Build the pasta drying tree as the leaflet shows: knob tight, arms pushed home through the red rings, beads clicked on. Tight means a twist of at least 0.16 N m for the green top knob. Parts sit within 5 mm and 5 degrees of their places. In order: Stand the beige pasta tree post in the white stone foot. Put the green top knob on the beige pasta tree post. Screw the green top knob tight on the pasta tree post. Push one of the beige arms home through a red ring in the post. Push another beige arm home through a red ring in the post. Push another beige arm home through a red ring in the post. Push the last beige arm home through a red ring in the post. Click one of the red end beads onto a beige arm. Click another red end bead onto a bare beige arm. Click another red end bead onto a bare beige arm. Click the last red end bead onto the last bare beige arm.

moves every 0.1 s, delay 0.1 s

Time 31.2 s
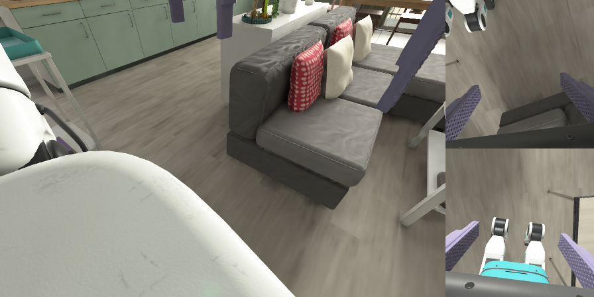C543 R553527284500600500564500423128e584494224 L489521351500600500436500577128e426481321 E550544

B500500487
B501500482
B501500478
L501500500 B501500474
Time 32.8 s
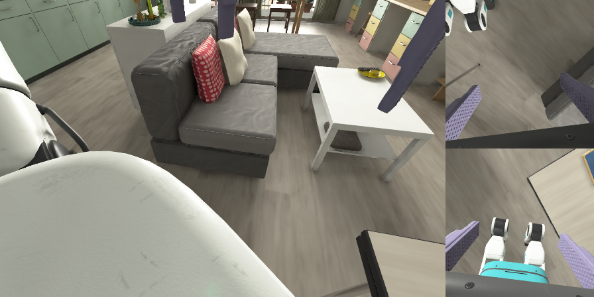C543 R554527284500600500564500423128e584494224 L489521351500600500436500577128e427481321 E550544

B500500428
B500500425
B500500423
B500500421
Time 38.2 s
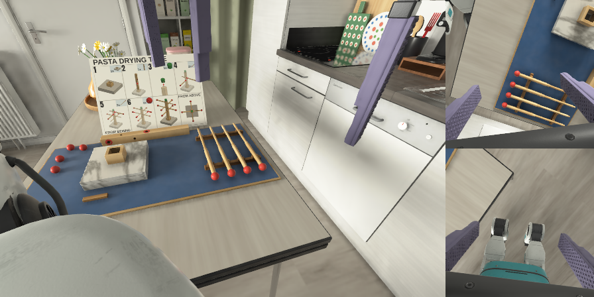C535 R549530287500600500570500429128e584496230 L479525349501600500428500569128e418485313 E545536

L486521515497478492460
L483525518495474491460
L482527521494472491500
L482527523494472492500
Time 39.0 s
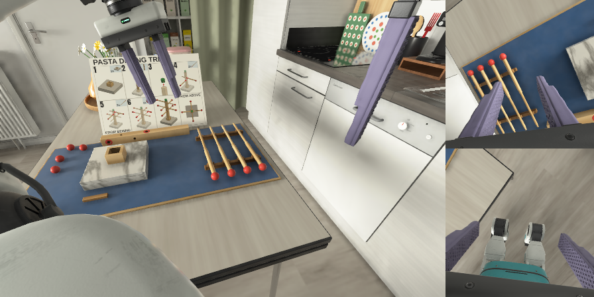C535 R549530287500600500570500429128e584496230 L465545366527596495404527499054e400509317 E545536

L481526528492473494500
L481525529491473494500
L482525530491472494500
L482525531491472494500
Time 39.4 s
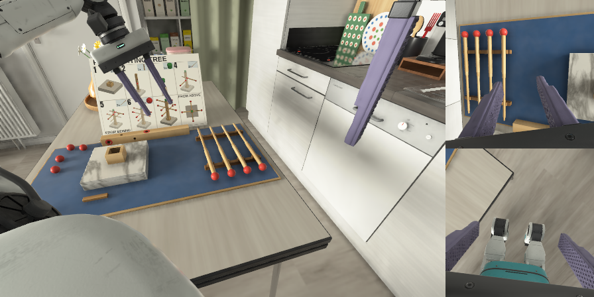C535 R549530287500600500570500429128e584496230 L456557378540592496417534455054e396518318 E545536

L483524531490473494500
L484524531490473494500
L485524532490473494500
L485524532490473494500
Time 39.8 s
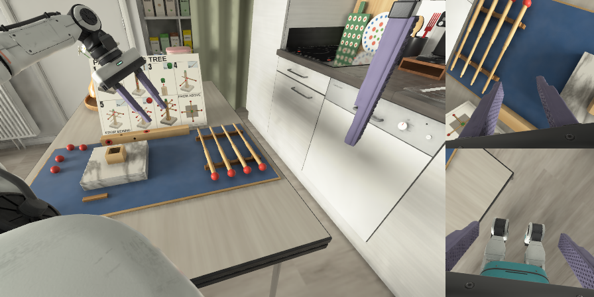C535 R549530287500600500570500429128e584496229 L449568392549587501448530420054e397523320 E545536

L486524532490473494500
L487523532489473493500
L488522531489474492500
L489523529489475492500
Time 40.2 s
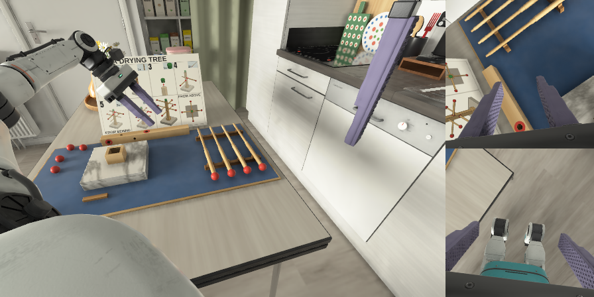C535 R549530287500600500570500429128e584496230 L442578406557582508488518402054e401534326 E545536

L491520526490477493500
L495514520493483495500
L497509512496490497500
L498504506498495499500
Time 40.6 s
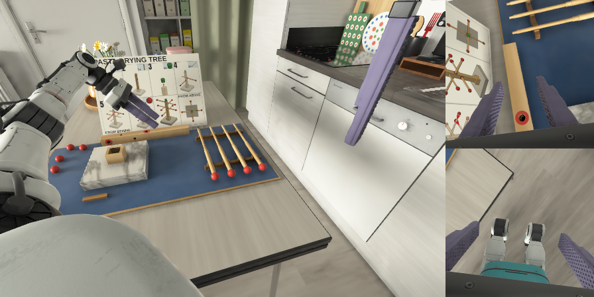C535 R549530287500600500570500429128e584496229 L439587417562577516523502403054e410546333 E545536

hold
hold
hold
L502502501
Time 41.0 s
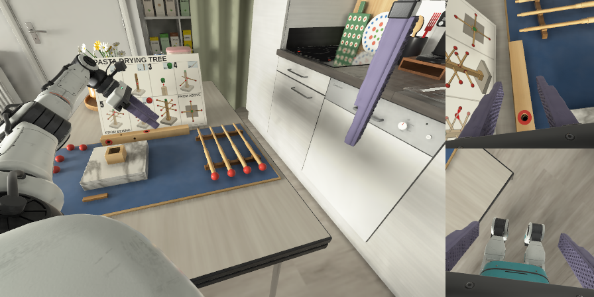C535 R549530287500600500570500429128e584496230 L438588418562577517527499404054e411547334 E545536

L505506502501500500500
L509512503
L512516504
L514517504
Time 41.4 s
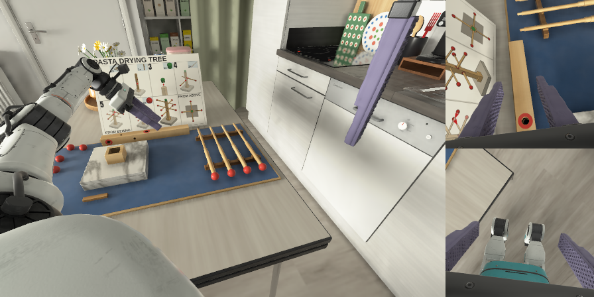C535 R549530287500600500570500429128e584496230 L440591419562577518527500404054e411548333 E545536

L514516504
L511513504
L509511502
L505507502
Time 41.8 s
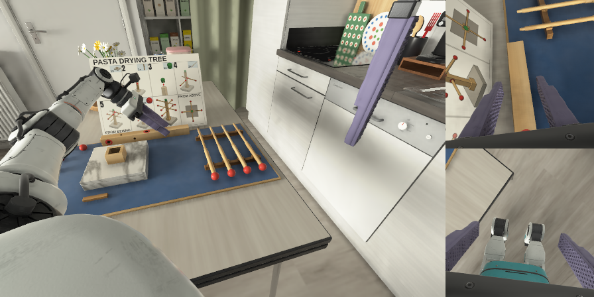C535 R549530287500600500570500429128e584496230 L446598421562577517527500404054e413551334 E545536

L503503501
hold
L500501500
hold
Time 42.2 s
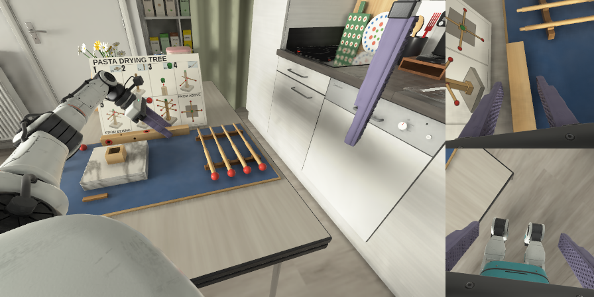C535 R549530287500600500570500429128e584496230 L448600421562577518527500404054e414552335 E545536

L500500500500500500460
L500500500500500500460
L500500500500500500460
L500500500500500500460
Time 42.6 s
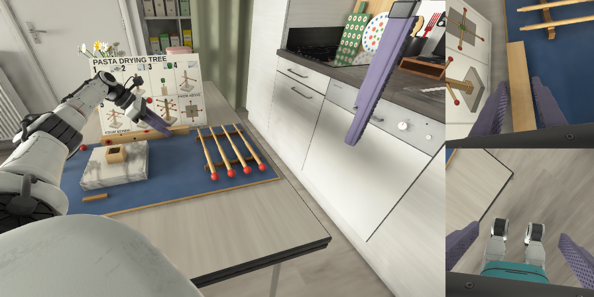C535 R549530287500600500570500429128e584496230 L448600421562576518527500404030e414553335 E545536

hold
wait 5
L500497500
L500493500
L500486499
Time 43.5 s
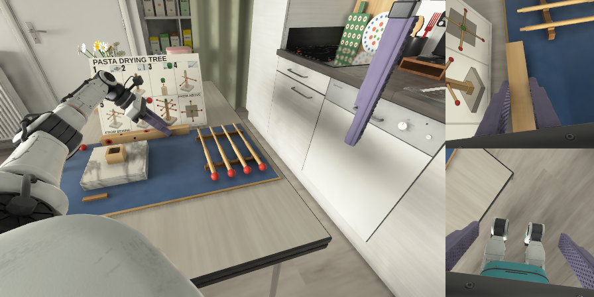C535 R549530287500600500570500429128e584496229 L448600421562576518527500404030e414552334 E545536

L502479499501501501500
L508474497504504503500
L516472493507508505500
L526471488511513508500
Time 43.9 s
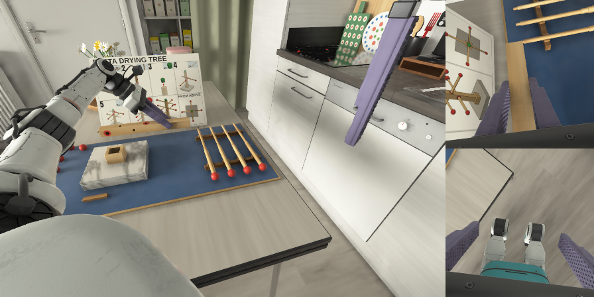C535 R549530287500600500570500429128e584496229 L449592420561577518524504403030e412550334 E545536

L533470484514516510500
L536472480516518510500
L537474479516520511500
L535478478516521511500
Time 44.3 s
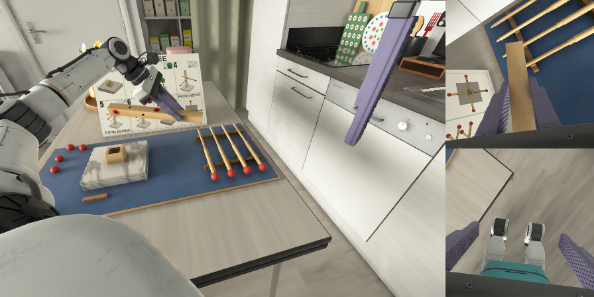C535 R549530287500600500570500429128e584496230 L465578413553582522495529404030e405543330 E545536

L534482478515521511500
L532487477515520511500
L531491477515520510500
L528495478515519510500
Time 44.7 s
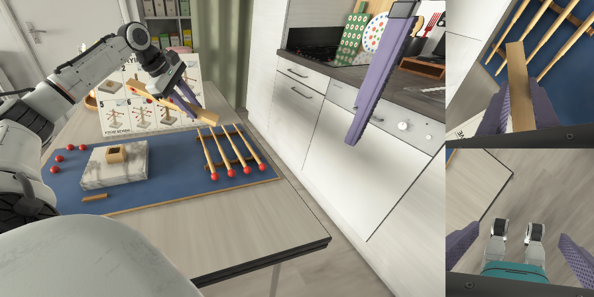C535 R549530287500600500570500429128e584496229 L480571402545585527460546421030e406544330 E545536

L525499480514518509500
L518501486510513506500
L511501491505508504500
L505501496502504502500
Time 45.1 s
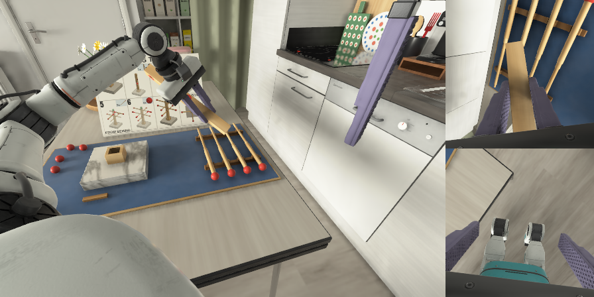C535 R549530287500600500570500429128e584496230 L489571395542585532438553442030e407544331 E545536

L501500499
hold
hold
hold
R500497500 L500496500e498494499
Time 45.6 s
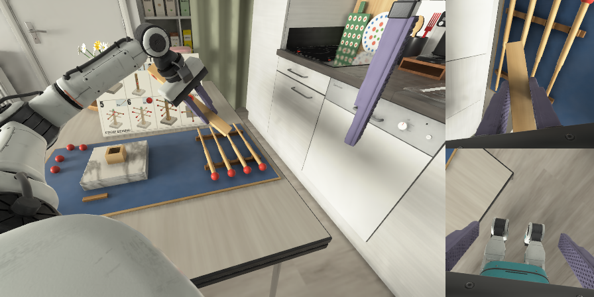C535 R549530287500600500570500429128e584496229 L490571394542585532437553443030e407545331 E545536

R500492500e500492500 L500491500e499490499
R500486499e500486500 L499486500e499486500
R500482500e500482500 L499481500e500483500
R500478500e499479500 L500476500e501481501
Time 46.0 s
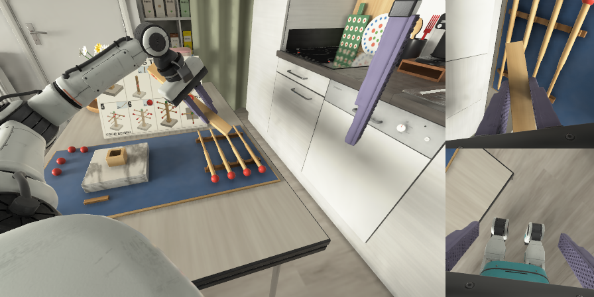C535 R549530287500600500570500429128e584496229 L490571394543585532437553443030e407545331 E545536

R500475500e498478500 L500474500e503482502
R500476500e498478500 L500476500e502483501
R500479500e500479500 L500479499e500481500
R500480500e501480500 L500480499e499479499
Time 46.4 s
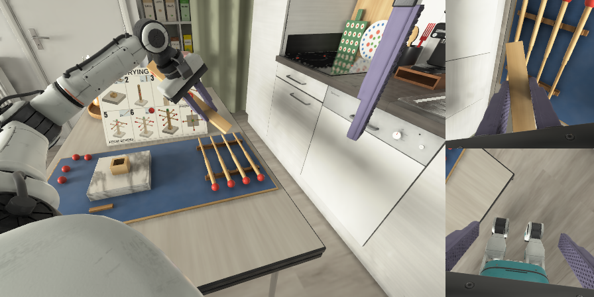C535 R549528287500600500570500429128e583495230 L490569394542585532437553443030e408545332 E545536

R500480500e501480500 L500479500e499478500
R500480500e500480500 L500479500e500479500
R500479500e500480500 L500479500e500481500
R500479499e500479500 L500478500e500480500
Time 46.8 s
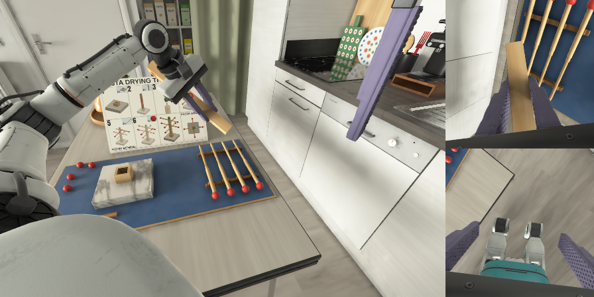C535 R549528287500600500570500429128e583496230 L490569394542585532437553443030e408545332 E545536

R500479499e500479499 L500478500e500480500
R500481500e500480500 L500481500e499480499
R500480500e500480500 L500480500e499480499
R500481500e501480500 L500479500e499480499
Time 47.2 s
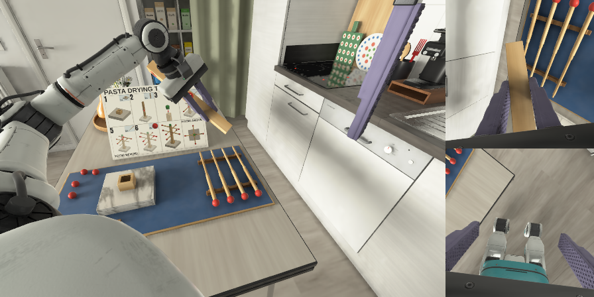C535 R549528287500600500570500429128e583496230 L490569394542585532437553443030e408545332 E545536

R500479500e500479500 L499478499e500479500
R500479500e500480500 L500479499501500501500e500479500
R500480500e500480500 L500480500e500480500
R500482500e501481500 L500481500e499480499
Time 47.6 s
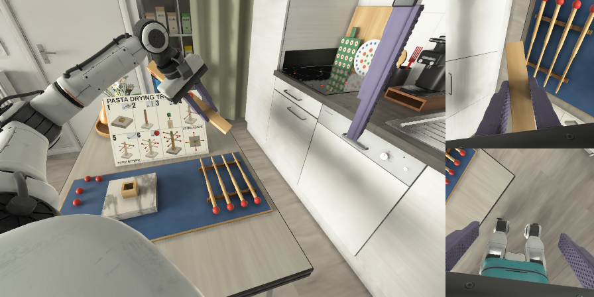C535 R549528287500600500570500429128e583496230 L490569394542585532437553444030e408545332 E545536

R500485500e503482499 L499484500e497478498
R500490500e503487499 L499490500e496482498
L500495500
hold
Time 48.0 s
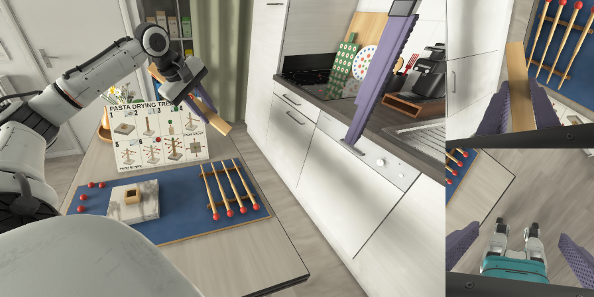C535 R549530287500600500570500429128e584496230 L490571394542585532437553444030e407545331 E545536

hold
hold
R500499499
hold
B501500505
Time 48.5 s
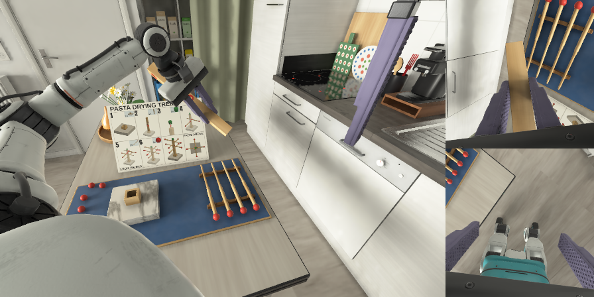C535 R549530287500600500570500429128e584496230 L490571394542585532437553444030e407545331 E545536

B502500514
B503500526
L498500500 B504500537
B505500547
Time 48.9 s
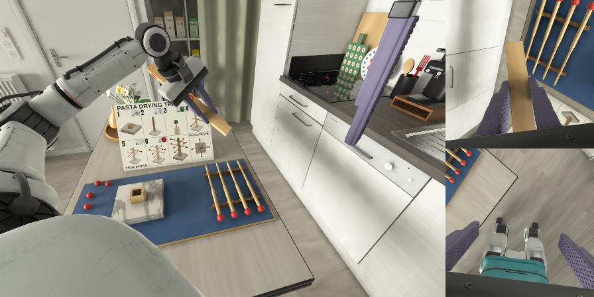C535 R549530287500600500570500429128e584496229 L490571394542585532436553444030e407545331 E545536

R499499500 L498499500 B506500555
B507501562
R499500501 B508501568
L499500500500499500500 B509501572
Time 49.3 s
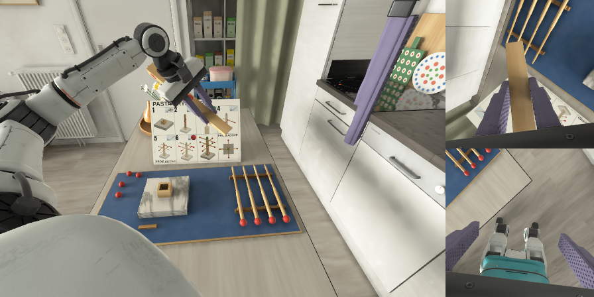C535 R549530287500600500570500429128e584496230 L490571394542585532437553444030e406544331 E545536

B509500575
B509500576
B508501575
L499499499 B508501573
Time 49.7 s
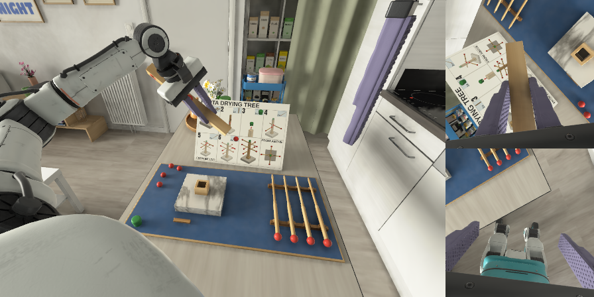C535 R549530287500600500570500429128e584496230 L490571394542585533437553443030e406544331 E545536

B508500569
B507500563
B506501556
L500499500 B506501547
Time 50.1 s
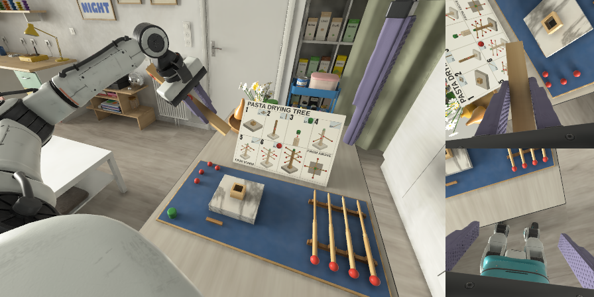C535 R549530287500600500570500429128e584496230 L490571394542585532437553443030e406543330 E545536

B505500538
R501500499 B503500528
L501499499 B501500517
R501499498 L501499499
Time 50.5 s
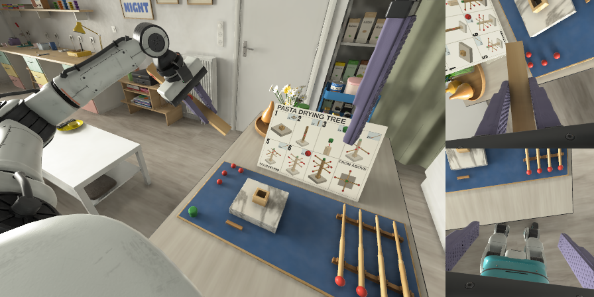C535 R549530287500600500570500429128e584496230 L490571394542585532437553443030e406544331 E545536

R501500499 L501500499500501501500
hold
hold
hold
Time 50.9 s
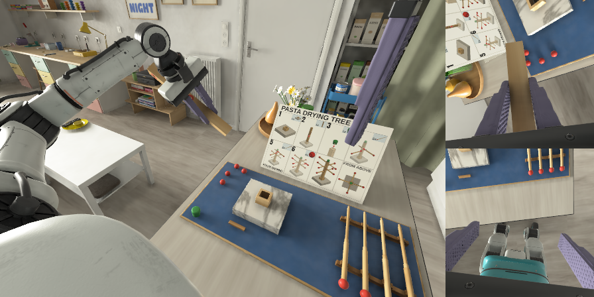C535 R549530287500600500570500429128e584496229 L490571394542585532436553444030e407545331 E545536

L505503497503502503500
L511509494506505506500
L521518491510510510500
L529526488514515513500
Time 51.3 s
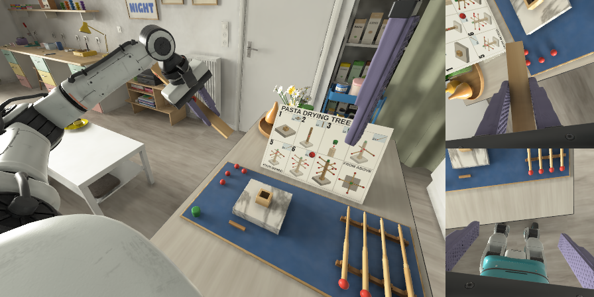C535 R549530287500600500570500429128e584496229 L493573393540585534432552448030e409547332 E545536

L534531487516518514500
L535532487517519514500
L535532487518520514500
L534532486518521513500
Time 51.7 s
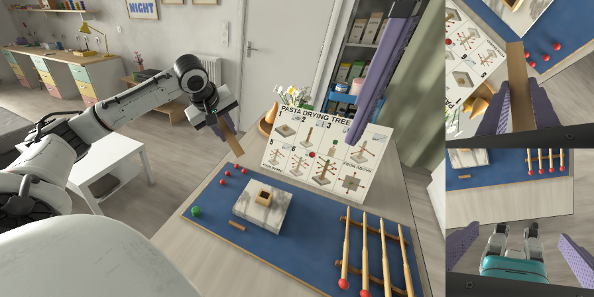C535 R549530287500600500570500429128e584496229 L507586388532583545412544480030e418556336 E545536

L535530485517521512500
L535529484518520512500
L535528482519520512500
L534526480518520511500
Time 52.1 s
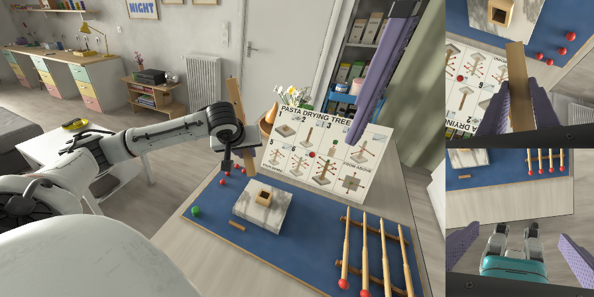C535 R549530287500600500570500429128e584496229 L523601381532575557405525520030e428567337 E545536

L530524481516517510500
L523523484513512508500
L513518490507507504500
L506510496503503501500
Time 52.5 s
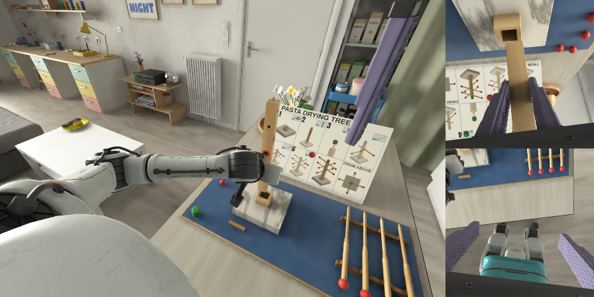C535 R549530287500600500570500429128e584496229 L536612373537565566412502547030e436576335 E545536

L501504499501501500500
hold
hold
hold
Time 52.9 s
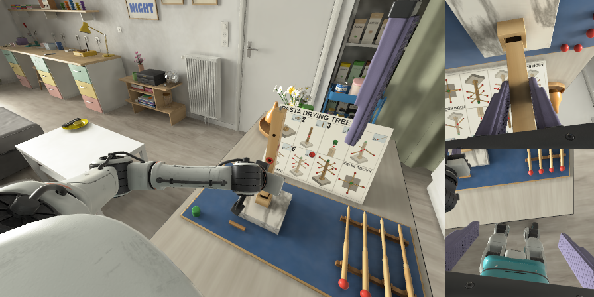C535 R549530287500600500570500429128e584496229 L537615371538564567413499550030e437577334 E545536

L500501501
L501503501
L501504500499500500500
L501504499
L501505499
